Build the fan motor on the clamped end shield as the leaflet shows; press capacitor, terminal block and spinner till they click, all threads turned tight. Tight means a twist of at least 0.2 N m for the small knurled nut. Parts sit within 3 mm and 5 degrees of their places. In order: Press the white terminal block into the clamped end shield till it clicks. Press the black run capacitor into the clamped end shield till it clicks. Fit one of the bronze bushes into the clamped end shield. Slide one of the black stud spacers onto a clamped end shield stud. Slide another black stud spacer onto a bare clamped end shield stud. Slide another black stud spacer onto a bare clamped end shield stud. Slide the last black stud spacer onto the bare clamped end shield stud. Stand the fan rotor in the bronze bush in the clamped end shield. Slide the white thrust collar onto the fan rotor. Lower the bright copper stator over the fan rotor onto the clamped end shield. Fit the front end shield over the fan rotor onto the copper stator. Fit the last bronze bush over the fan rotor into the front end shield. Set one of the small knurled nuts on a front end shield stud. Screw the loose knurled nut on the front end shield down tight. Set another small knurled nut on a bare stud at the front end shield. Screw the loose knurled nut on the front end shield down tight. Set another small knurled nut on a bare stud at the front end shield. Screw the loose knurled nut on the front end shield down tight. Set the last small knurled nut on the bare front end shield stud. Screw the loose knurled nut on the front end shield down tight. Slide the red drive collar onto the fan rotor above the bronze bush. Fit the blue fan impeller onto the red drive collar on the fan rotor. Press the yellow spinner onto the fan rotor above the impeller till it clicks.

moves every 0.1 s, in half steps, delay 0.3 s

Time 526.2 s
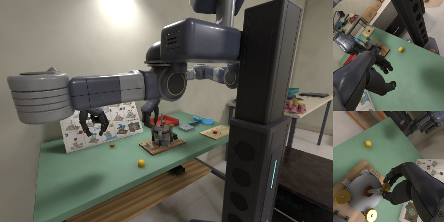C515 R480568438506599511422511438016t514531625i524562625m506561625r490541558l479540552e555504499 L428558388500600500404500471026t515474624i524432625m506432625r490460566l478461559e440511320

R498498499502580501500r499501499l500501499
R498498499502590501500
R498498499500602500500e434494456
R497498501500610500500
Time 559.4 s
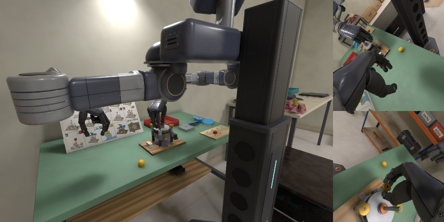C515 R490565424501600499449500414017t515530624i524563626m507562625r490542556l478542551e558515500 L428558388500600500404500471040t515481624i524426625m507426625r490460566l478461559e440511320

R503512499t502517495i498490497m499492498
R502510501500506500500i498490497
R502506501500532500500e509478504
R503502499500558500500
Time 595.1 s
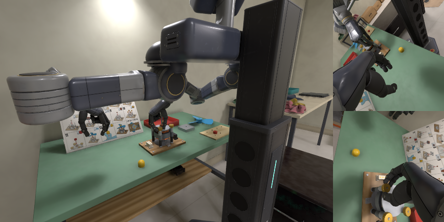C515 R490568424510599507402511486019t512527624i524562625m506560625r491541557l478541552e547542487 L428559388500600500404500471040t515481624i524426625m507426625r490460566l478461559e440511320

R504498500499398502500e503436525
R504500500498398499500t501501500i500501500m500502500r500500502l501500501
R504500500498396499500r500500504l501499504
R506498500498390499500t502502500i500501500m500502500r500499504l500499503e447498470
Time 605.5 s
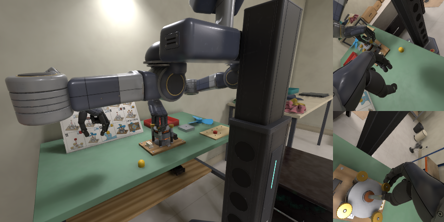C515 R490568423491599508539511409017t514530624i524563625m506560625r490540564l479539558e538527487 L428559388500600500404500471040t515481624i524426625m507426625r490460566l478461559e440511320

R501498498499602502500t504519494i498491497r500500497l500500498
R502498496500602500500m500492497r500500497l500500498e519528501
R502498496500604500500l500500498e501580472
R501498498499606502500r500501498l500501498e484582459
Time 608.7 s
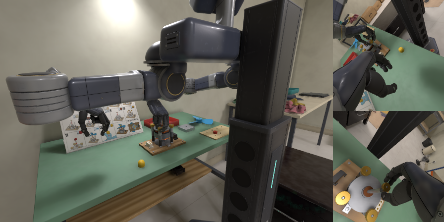C515 R490568423489599504566510426023t515528625i524566626m506565626r490540566l479539560e534526484 L428559388500600500404500471040t515481624i524426625m507426625r490460566l478461559e440511320

R503498499500506500500t501511497i499496498m500497498r500500499l500500499
R502498501500508500500t502519495i499494498m500494497r500500497l500500498
R503500499500542500500t503524493i499490497m500491496l500500497
R502500496501586503500m500490496r500500497e552514536
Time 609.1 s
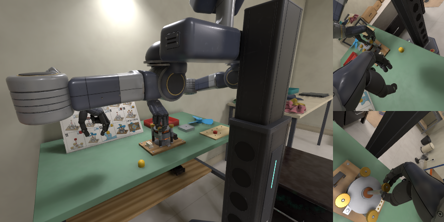C515 R490568423490599505563510423020t514528625i524563626m506562626r490540566l479539560e535526485 L428558388500600500404500471040t515481624i524426625m507426625r490460566l478461559e440511320

R502498496501608503500i498490497r500500497l501501497
R503498497500614500500t504521493m499492497e564508539
R502498496498610499500r499500497l501501498
R502498496499604502500t505521493r499500497l500500498e543492526
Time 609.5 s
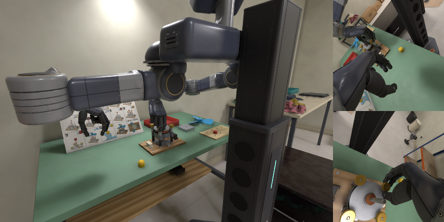C515 R490568423492599510524511404016t513531624i525562625m507561625r491540562l479539557e541528489 L428558388500600500404500471040t515481624i524426625m507426625r490460566l478461559e440511320

R502500496499602502500e527514509
R502498496499602502500r500501498l500500498e508562481
R500498496499604502500e486562471
R499498497500606500500
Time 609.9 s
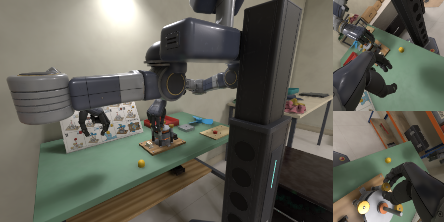C515 R490568424502599512446511416016t513530624i524562625m506560625r490540559l479540553e552528496 L428558388500600500404500471040t515481624i524426625m507426625r490460566l478461559e440511320

R499498497500594500500t506522493r500501499l500501499
R500498496501556503500
R500498496501520503500
Rr500501499l500501499
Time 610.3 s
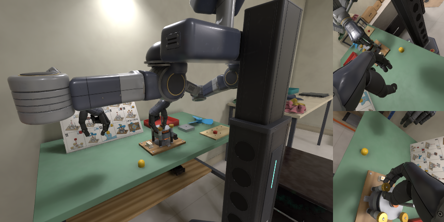C515 R490568424510599507403511478016t513530625i524562625m505560625r490541557l479540552e550538491 L428558388500600500404500471040t515481624i524426625m507426625r490460566l478461559e440511320

hold
hold
R498498495500496500500t505517495i499493498m500495498
R500498496500488500500t502506498i500498499m500498499
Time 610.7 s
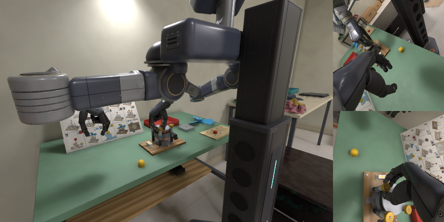C515 R490568424510599505401510494016t513530625i524562625m505560625r490542556l478542551e547538489 L428558388500600500404500471040t515481624i524426625m507426625r490460566l478461559e440511320

R501492492500454500500t500499500i500501500m500501500
R505488489502416501500t500498500i500503500m500502500
R507490492502400501500t500498500i500504500m500503500
R508496497500398500500t500498500i500505500m500504500
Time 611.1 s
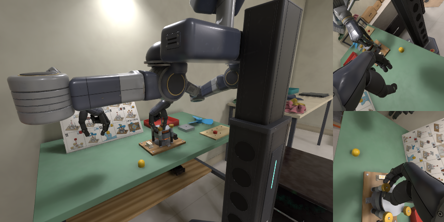C515 R490568424510599506402511486018t514528625i524562625m505560625r490543556l478542551e547538489 L428558388500600500404500471040t515481624i524426625m507426625r490460566l478461559e440511320

R508500501498398499500t501498499m500506499r500499504l500500503
R507500503498398499500t501500499m501504500l501498505e490492498
R507498503499398502500r500500505l501497505e472490489
R507500503499398502500t501501500r500499505l501498504e458488481
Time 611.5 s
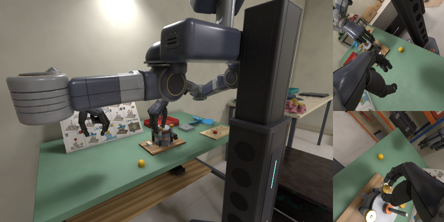C515 R491567422503599512437511423025t513525625i524566625m505565625r490542556l478542551e552537493 L428558388500600500404500471040t515481624i524426625m507426625r490460566l478461559e440511320

R505506504500398500500r499500503l500500503e450486475
R502510505500406500500l500500503
R503508503500442500500r500500502
R504504502500480500500r500499503
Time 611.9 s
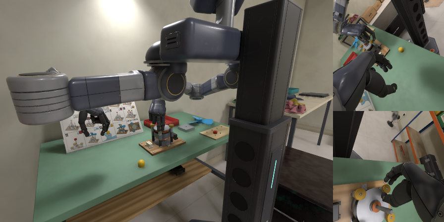C515 R491567423494599510508511401027t514525624i524567625m506568625r490541563l479539557e547535491 L428559388500600500404500471040t515481624i524426625m507426625r490460566l478461559e440511320

R504500500
hold
Rt500504500i500497500m500496500
Rt500511500i500489500m500489500
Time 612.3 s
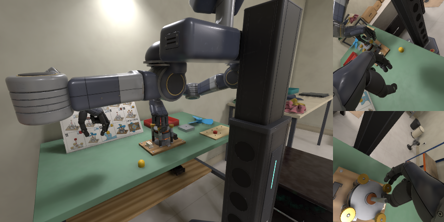C515 R491569424491599507543510410027t515526624i524567625m506568625r490541566l478539559e540533486 L428559388500600500404500471040t515481624i524426625m507426625r490460566l478461559e440511320

R504500500502504501500t501510498i499496499m500496499r500500499
R504500500502506501500t503524491i498491496m499492495r500500497l501500498
R504500500500506500500t505539480i497487493m499484490
R505498498498504499500t506540479i498484493m499481490r500500497l501500497
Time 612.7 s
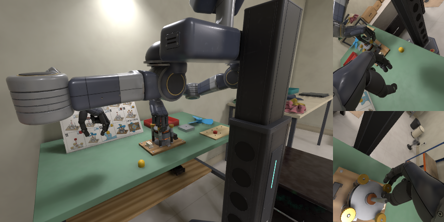C515 R491569424491599507542510410019t515528625i524561625m506563626r490540566l478539559e540533486 L428559388500600500404500471040t515481624i524426625m507426625r490460566l478461559e440511320

R506498496500508500500t505540479i498482493m499479490r500500497
R505498493500530500500l501500498e515502510
R504498491499550502500i496484494r500500497l500500498e528508516
R501498492499560502500m503482491l500500498e532510517
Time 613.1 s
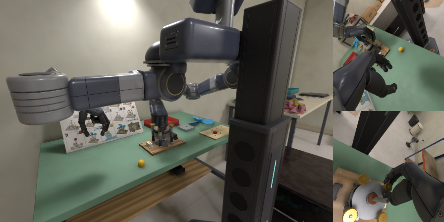C515 R491569424491599508538511408014t515532623i524560624m505564624r490540563l479539557e541534487 L428559388500600500404500471040t515481624i524426625m507426625r490460566l478461559e440511320

R499498493500562500500
R496498494500564500500t503539479i497484493r500501497l500501498
R496498494499564502500
R497498497499562502500
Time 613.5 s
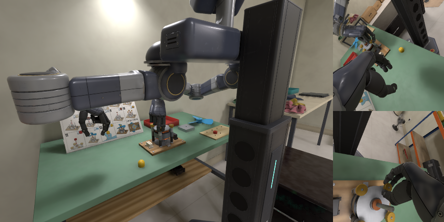C515 R491569424495599511502511401013t516532624i523559624m504562624r490540560l479539554e546535490 L428558388500600500404500471040t515481624i524426625m507426625r490460566l478461559e440511320

R494498498499562502500r500501499l500501499e520500510
R494498500499564502500
R493498501499564502500
R492498503499564502500r500501499l500501499
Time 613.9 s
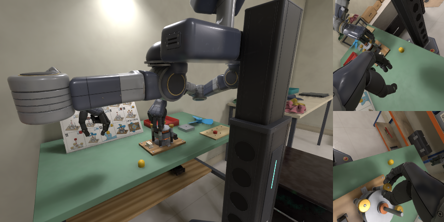C515 R491569423501599512457511411014t516532624i523559624m506562624r490541557l478540552e552537492 L428558388500600500404500471040t515481624i524426625m507426625r490460566l478461559e440511320

R491498505502564501500
R493498506502564501500e484494496
R493498508501566503500e481494492
R493498512501566503500e477498488
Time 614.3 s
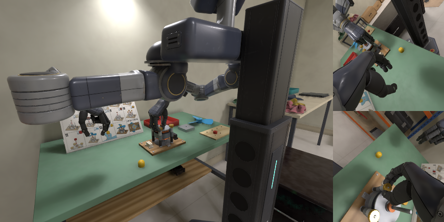C515 R491569423506599510421511440014t515532624i523559624m506562624r490542556l478542551e554537493 L428558388500600500404500471040t515481624i524426625m507426625r490460566l478461559e440511320

R494498515502562501500i497486494r499501500
R494498515502540501500
Rt511539479m498478489
hold
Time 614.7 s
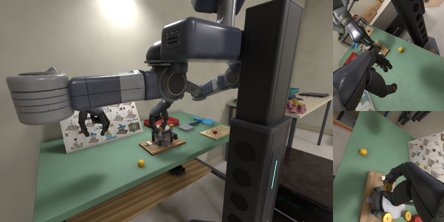C515 R491569423510599506402511481014t510532623i524558624m507564624r490542556l478542551e550537491 L428558388500600500404500471040t515481624i524426625m507426625r490460566l478461559e440511320

hold
R494498510503496499500t508531487i498490496m498483492
R495498507503488499500t501511497i499497499m499494498
R496498505502488501500t495499499i500502500m500501500
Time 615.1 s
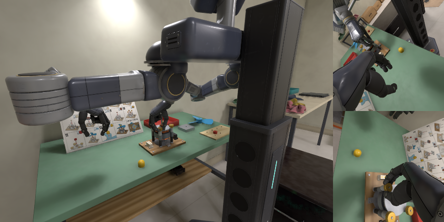C515 R491569423510599505401511491014t511532623i524558623m508564625r489543556l478542551e548538490 L428558388500600501404500471040t515481624i524426625m507426625r490460566l478461559e440511320

R498496506502486501500t495498499i500503500m501503500
R501492503502454501500t495498499i500504500m501504500
R503486499502420501500t496498499i500504500m500504500
R508488497499404502500i500503500e526488517
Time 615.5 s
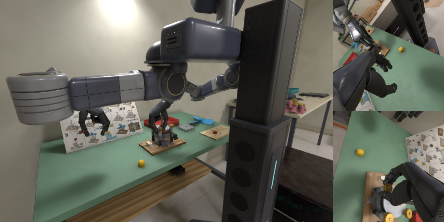C515 R491569423510599506402511483017t514530624i524558623m507565624r489543556l478542551e548537490 L428558388500600500404500471040t515481624i524426625m507426625r490460566l478461559e440511320

R510496497497398501500t499498500i500501500m500499500
R506504500498398499500t501498501i500501501r500499502l501499502
R504510502497406501500t503498501i500503501m499499500r501498504l500499503
R504508500497442501500t504500501i499504501m499500501r500498507l501498506
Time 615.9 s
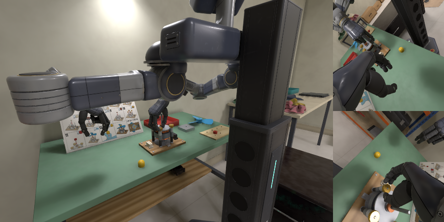C515 R491567423505599512428512431024t510527623i524563623m508569624r489543556l478542551e552535493 L428558388500600500404500471040t515481624i524426625m507426625r490460566l478461559e440511320

R504502500499480502500t504500501r500500504l500499503
Ri500502501r500500504l501498503
R504498502500500500500i500501501l501499503
Rt501501500r500500502
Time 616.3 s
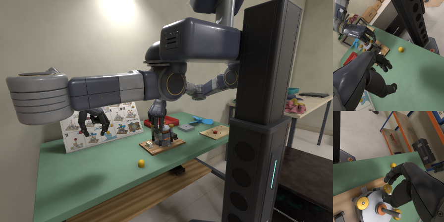C515 R491569423498599511475510404027t513525624i524566625m507568625r490541562l478540555e551536492 L428559388500600500404500471040t515481624i524426625m507426625r490460566l478461559e440511320

Rr500500502
Rt501505500i500495500m500496500r500499502l500500501
R501498498502502501500t500509500i500491500m500492500
R503498499502504501500t501511497i499494498m499495498r500500499l500500499
R503498499500506500500t503526491i498490496m499490495r500500497l500501498
